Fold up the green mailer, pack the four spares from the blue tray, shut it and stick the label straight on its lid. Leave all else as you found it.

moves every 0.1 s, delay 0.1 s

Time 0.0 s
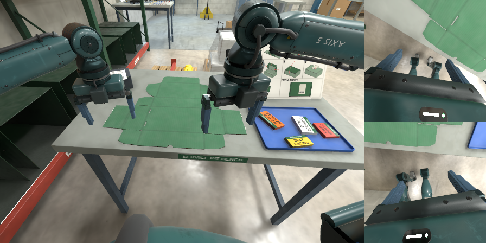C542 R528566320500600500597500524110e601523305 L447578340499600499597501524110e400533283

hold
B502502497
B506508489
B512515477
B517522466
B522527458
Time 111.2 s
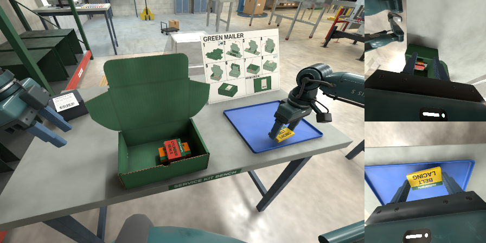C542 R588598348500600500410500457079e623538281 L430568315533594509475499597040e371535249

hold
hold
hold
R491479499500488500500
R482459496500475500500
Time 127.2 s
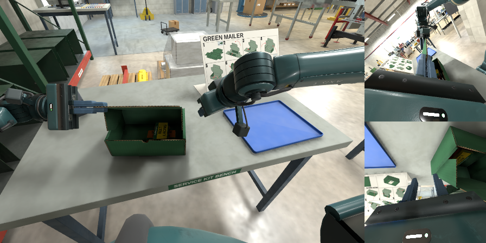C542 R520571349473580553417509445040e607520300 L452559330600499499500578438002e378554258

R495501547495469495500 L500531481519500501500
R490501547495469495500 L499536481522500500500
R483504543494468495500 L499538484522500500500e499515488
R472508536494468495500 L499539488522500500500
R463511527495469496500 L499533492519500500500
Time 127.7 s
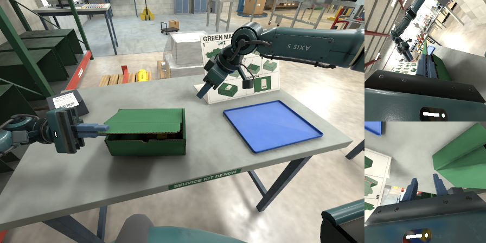C542 R514572373458588523461505408040e590523312 L452576321600500499500596470002e376563251

R458513518495471496500 L499519496512500500500
R455515510496477497500 L500499501502500500500
R454516505499488498500 L500479505491500500500
R455518504 L500465510485500500500
R458522503501500500500 L500460514485500500500
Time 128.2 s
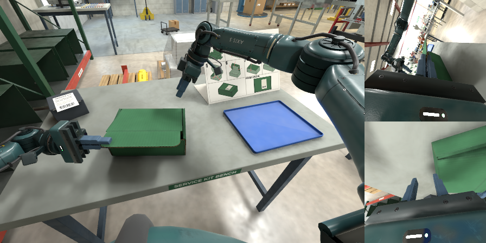C542 R491579380458591500499499400040e560530322 L452577321600500499500597476002e377562251

R460526501 L500465517491500500500
R462530500 L500473517503500500500
R470526497 L500484514516499500500
R485514493 L500494512529499499500
R496503491 L500504509539499498500
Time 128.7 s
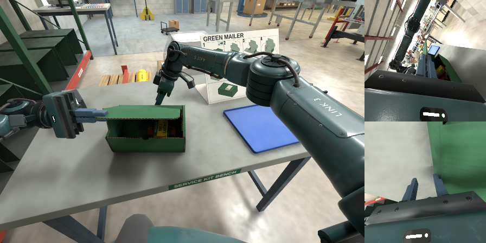C542 R473593380458591500499500400039e544538322 L452563329600501499499598478002e379559257

L502513506545499498500e508515506
L501517505546499498500
L500516507544499498500
L500513508539499498500
L500510508532499498500
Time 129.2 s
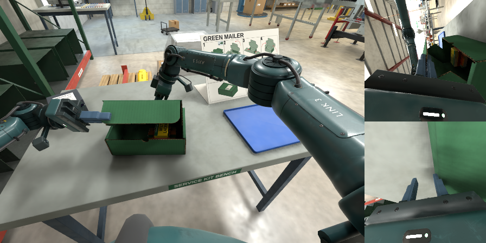C542 R472593378458591500499500400040e546537322 L452570333600501499500585553002e383566260

L500502503513500498500
L500491495481500499500
L501482490457500499500
L500479490448500500500
L500483494457501500523e491481497
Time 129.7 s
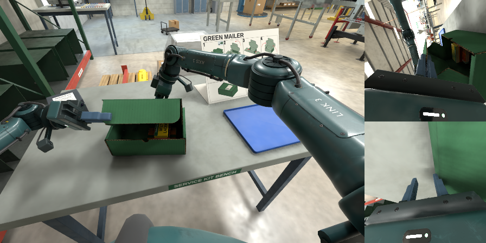C542 R472593378458591500499500400040e546537323 L452567332600501499500595533002e381562258

L500491498478501499500
L500498499494500499500
L500501500499500500500
hold
hold
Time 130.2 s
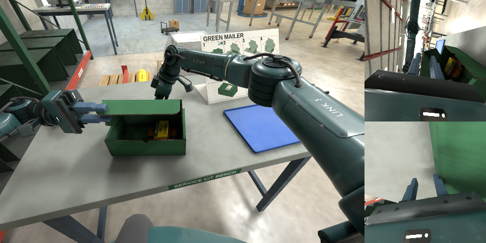C542 R472593378458591500499500400040e546537323 L452564331600500499500600503025e380560258

L489500500
L466500500
L457495502506502502540
L472482505517507507540
L494473508525511511540
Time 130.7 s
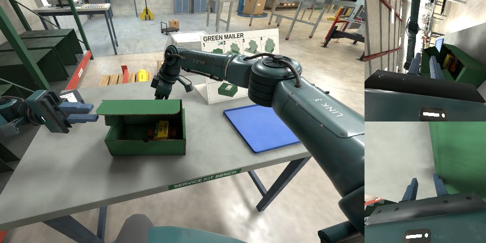C542 R472593378458591500499500400040e546537323 L439562331600502497498600509033e379556259

L509473509528512513532
L519479507528512513500
L527487505528512513500
L533494504528513513500
L535499503528512512500e512484516
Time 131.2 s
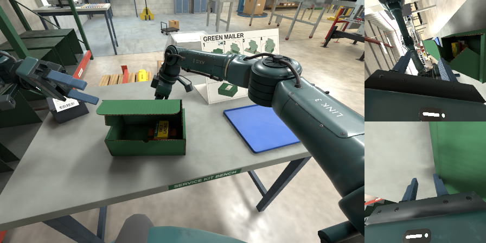C542 R472593378458591500499500400040e546537323 L447551335594531483484579559070e387546272

L535502503527512512500
L534504502527512512500
L535507502528512512500
L534511503528512512500
L529513503528512513500
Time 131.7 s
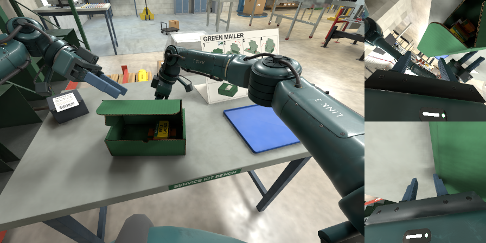C542 R472593378458591500499500400040e546537323 L466553336579560487489536593070e393540278

L520511503528511513500
L511507502522509510500
L504503501511505505500
hold
L500500500
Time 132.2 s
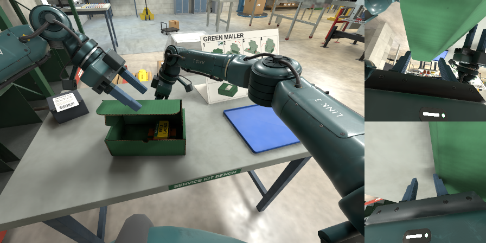C542 R472593378458591500499500400040e546537323 L474557337567575499501500600070e395538280

L500500500500500499500
hold
L500500500500500500500
L499505500500499501500
L499516502501499503500
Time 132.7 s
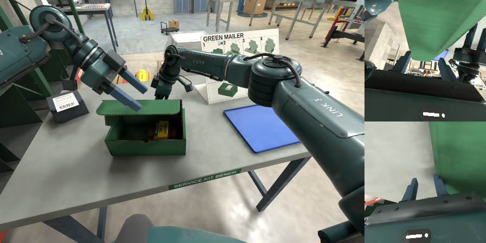C542 R472593378458591500499500400040e546537323 L474558337567575500501499600070e394538279

L499525503505499505500
L500526504513499508500
L500524505516498509500e491500492
L500522507514498509500e494497495
Re499499500 L500522509508499507500
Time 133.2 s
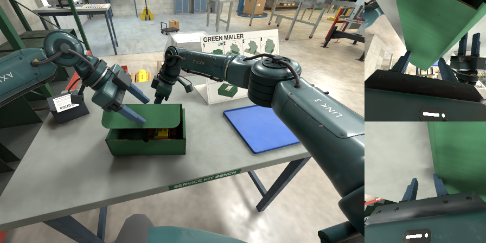C542 R472593378458591501499500400040e546537323 L474571340556581517500480598070e392540277

L500523512500499504500
L500520512495499501500
L500518509495500500500
L500516505499500500500
L500516502503499500500
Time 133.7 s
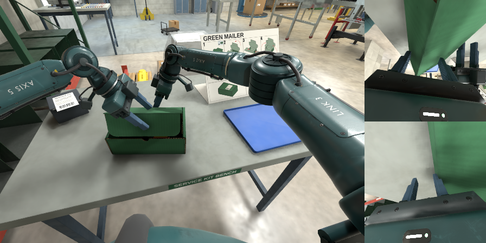C542 R472592378458591501499500400039e546536323 L474579344553583515500482598071e395542280

L500515497504500500500
L500515495503500500500
L500512494500500500514
L500507492495500500500
L500503489493500500526
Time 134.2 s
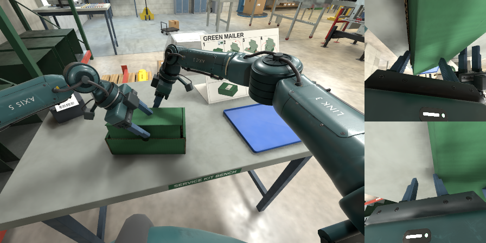C542 R472592378458591501499500400039e546536323 L474584341553583518500478598083e392545277

L500501489493500500500
L500504489493500500500
L500510492
L500516494
L500518496
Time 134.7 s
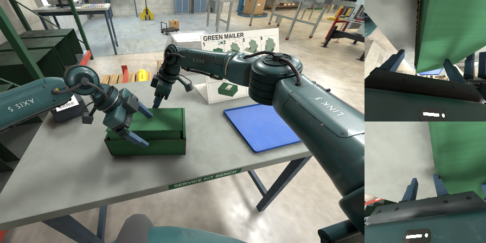C542 R472592378458591500499500400040e546536323 L474588337553584513500485599100e392546277

R500500500 L500516498
L500513499
L501509499
hold
L500508498
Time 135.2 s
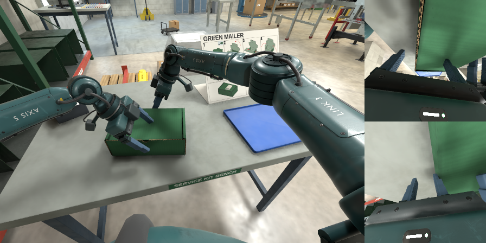C542 R472592378458591500499500400040e546536323 L474591337554583514500483599100e391548276

hold
hold
R501483502500500500460 L499493498495492491460
R503467503 L497478497493484482460
R510461498 L491468498494480477460
R520468492 L485468501495480476460
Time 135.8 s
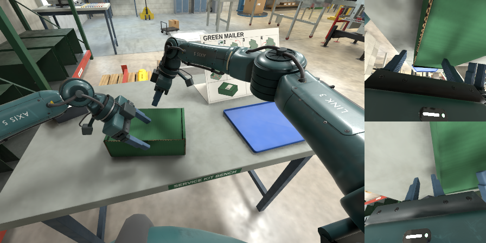C542 R473583378458591500499500400021e549530322 L473585336564574519483489598081e385550269

R530478489500499500500 L477478504495480476460
R535486486 L470486507495480476461
R536490484 L466492509496480476500
R534492484 L466495509496480477500
R522495489 L466497510496480477500
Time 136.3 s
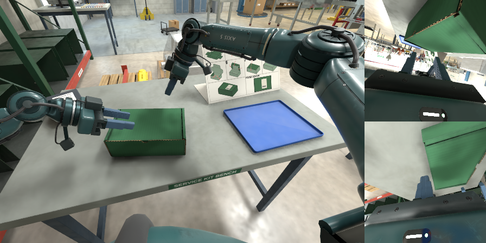C542 R490574371458591501500501400000e571524320 L458577339579544542448513584036e375558250

R509499496 L465498510496480477500
L465499510497480477500
R500501500499500500500 L465499510497480476500
L466498510496480476500
L465498510496480477500
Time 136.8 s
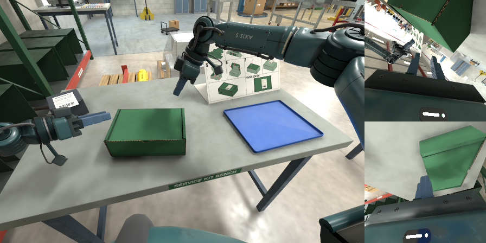C542 R494573369458591500500500400000e574524319 L439576345571515569433544559029e373567236

L465498510497480477500
L466499510497480477500
L466499510496480477500
L465498510496480477500
L465498509497480477500
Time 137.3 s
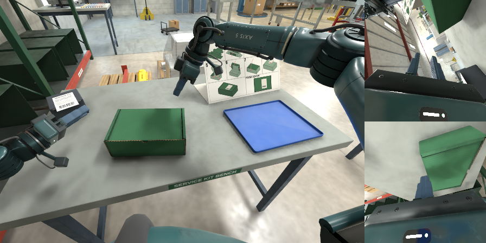C542 R494573369458591500500500400000e573524319 L420575350543496590442575531029e377578227

L466499509497480477500
L466499510496480477500
L466500510496480476500
L466503510496480476500
L467507511496480477500
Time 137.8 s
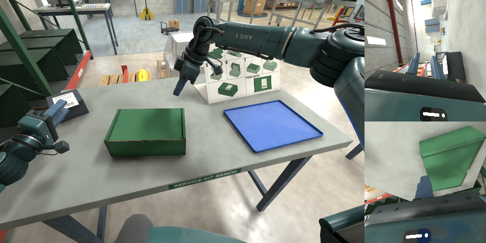C542 R494573369458591500500500400000e573524319 L402575355504493600473596508029e384588227

L474516511497481480500e528524513
L483525510498484483500e534528513
L490531511498491490500e531524511
L494530514e524517511
L496522514500499500500e517509511
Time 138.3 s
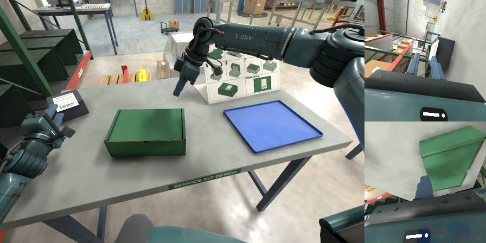C542 R494573369458591500500500400000e573524319 L392587361478500597500600500029e398599234

L498512511
L499505506
hold
hold
hold
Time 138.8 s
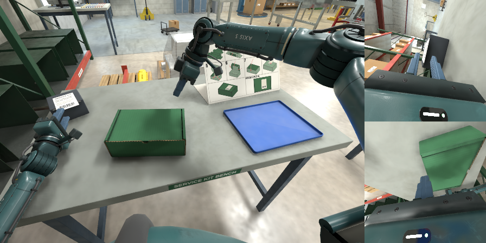C542 R494573369458591500500500400000e573525319 L391592364477500597500600500029e401601236

L496501511
L492503522
L492503527500501500500
L493502525
L495501520
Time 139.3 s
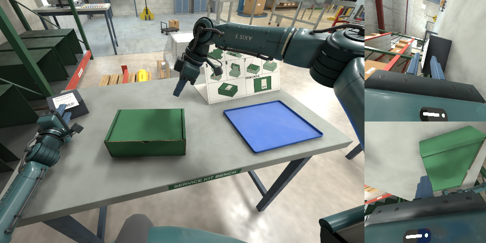C542 R494573369458591500500500400000e573525319 L388593375478500598500600500029e403598246

L497501513
L499500506
L499500502
hold
L500500500500500500493
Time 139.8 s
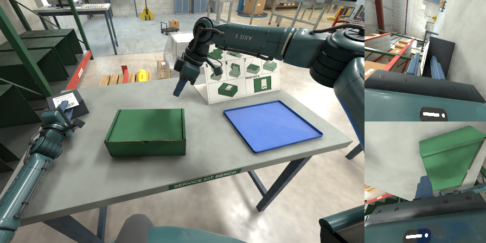C542 R494573369458591500500500400000e573525319 L387593378478500598500600500029e404597250

hold
hold
L499500500500500500493
hold
L500500500500500500494
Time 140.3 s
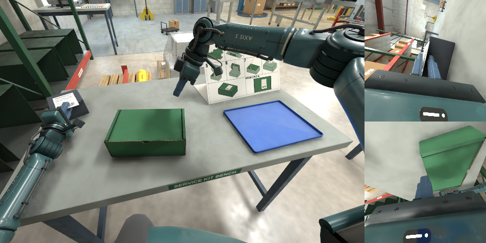C542 R494573369458591500500500400000e573525319 L387593378478500598500600500015e404597250

hold
L500500500500500500497
hold
hold
hold
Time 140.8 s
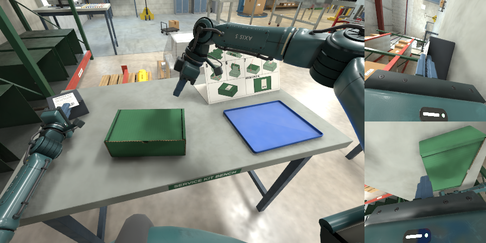C542 R494573369458591500500500400000e573525319 L387593378478500598499600500003e404597250

L500500500500500499497
hold
hold
L501494499
L502488498501500500504
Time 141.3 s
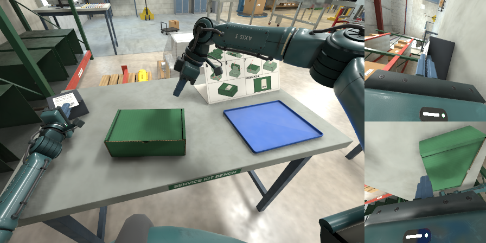C542 R494574369458591500500500400000e573525319 L387593378478502598500600498003e402596249

L503482497
L505475494503501500500
L514463484504504501500
L525456473505508502500
L534455468506510502504
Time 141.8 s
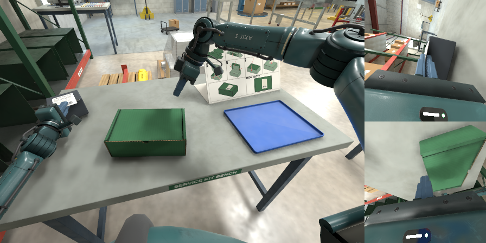C542 R494574369458591500500500400000e574524319 L392586371482507598502600494007e392591243

L537462467507510503504
L538468468509510503504
L539472468509510503504
L539475468509510503504
L540477467508509502504
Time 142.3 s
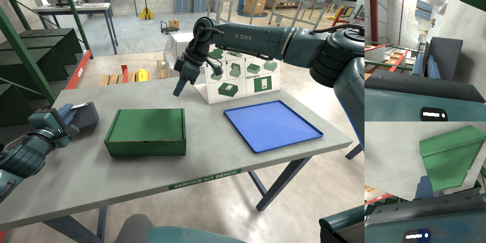C542 R494574369458591500500500400000e574524319 L411580353499507600502600493014e384587229

L540478468508509502500
L541479469508509502504
L543480472508510502500
R500499499 L546483475507509501504
L550496483504509500504
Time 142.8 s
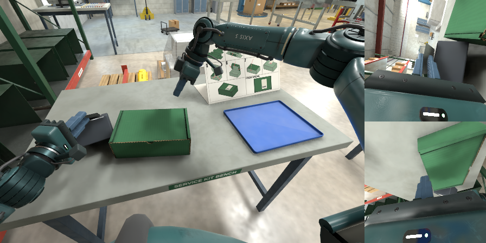C542 R494573369458591500500500400000e573525319 L433573338515500599500600500011e385589222

L549507493501509500504
L550509500500509500504
L550509503499509500504
L549510506499509500490
L547510507500509500500
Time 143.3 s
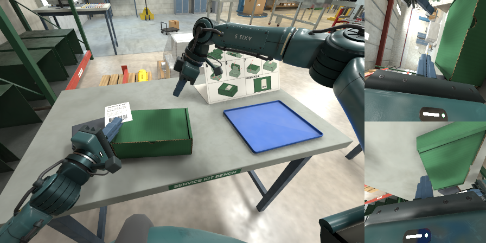C542 R494574369458591500500500400000e573525319 L460577337530500595500600500000e395597231

L537508506500509500500
L525505504500509500500
L511502502
L503501500
hold
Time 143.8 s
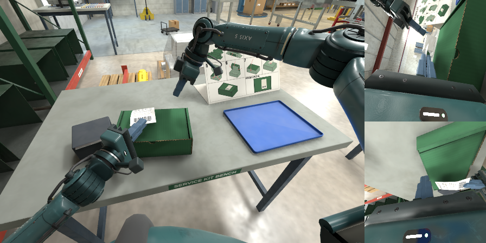C542 R494573369458591500500500400000e573525319 L471580339541500591500600500000e398599237

hold
L504501501500503500500
R499500500 L508502503500506500500
R490501496500499498500 L509503503500507500500
R479501491500498496500 L508504503500506500500
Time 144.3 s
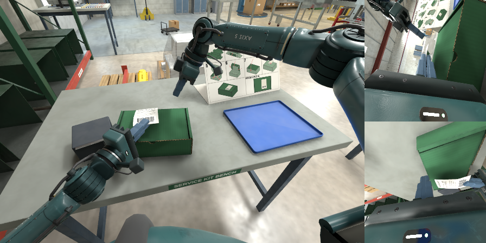C542 R492574369459591500500500400000e572524320 L474580340547500588500600500000e397597239

R473501488500498495500 L509504502500506500500
R476502490500499496500 L508503503500506500500
R485501494 L505502502
R495500497500500499500
L501500499
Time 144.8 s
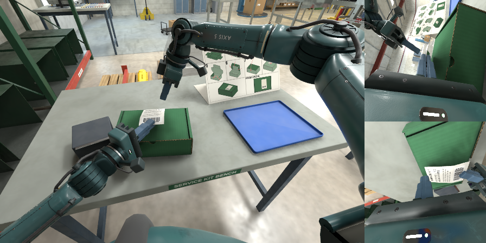C542 R483574364464593499502500400000e563523321 L477582341553500585500600500000e396595242

hold
hold
hold
R490503496501499498500 L500504501497500501500
R480507491501498496500 L500509501494500501500
R476510489500498495500 L500511502493501501500
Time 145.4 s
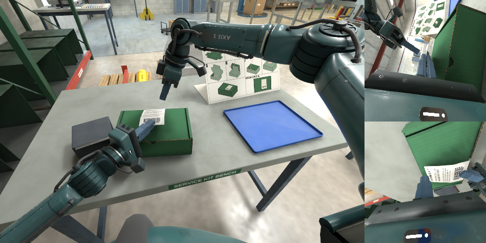C542 R480575363466594499503500400000e559523321 L477583341553502585499600497000e394593243

R480513490500499495500e477499500 L500511502493501501500
R487519494500499496500e480502501 L500506501
R493523497500498496500 L500502500498500500500
R498524499 L500500500
R500520499 L500500500500500500512
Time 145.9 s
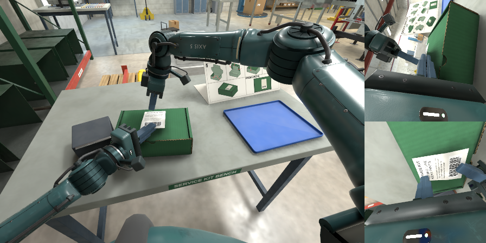C542 R472584360474597498506500400000e551525322 L477586342554510584499599489000e393591245

R501512499 L500499499
L500498500
hold
L499500499
L493499488
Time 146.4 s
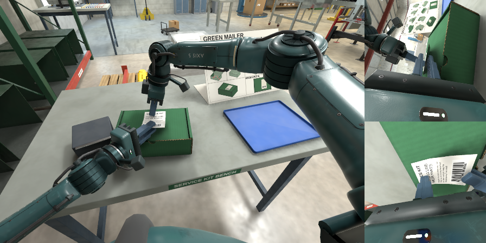C542 R472588359474596498506500400000e551526322 L477586342554509584499599490012e393591245

R500502500 L487496479
R500496497 L488489482500500500503
R500491491 L492483491500500500504
R501491481 L491479496
R502497473 L488480497
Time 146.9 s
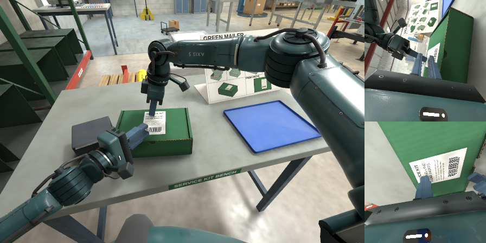C542 R472586357474597498506500400000e553524322 L472580334554509584499599490016e385586240

R502506480 L485483500499498499500
R501512492 L483486503497495496504
R500510499 L481489505492488490500
L479490505488481484500
R500496496 L479491506486477482500
